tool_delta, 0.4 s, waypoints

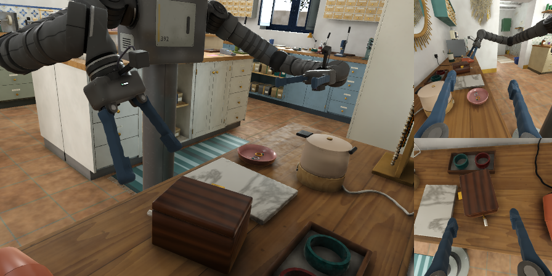R -80 243 469, 50 83 -23, -46 3 -88, 124. L 303 167 938, -78 7 -62, -60 19 78, 124. Camera 1205, 3 38 92, 100 -8 0

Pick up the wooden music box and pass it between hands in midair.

R537495532505486492500 L500500500
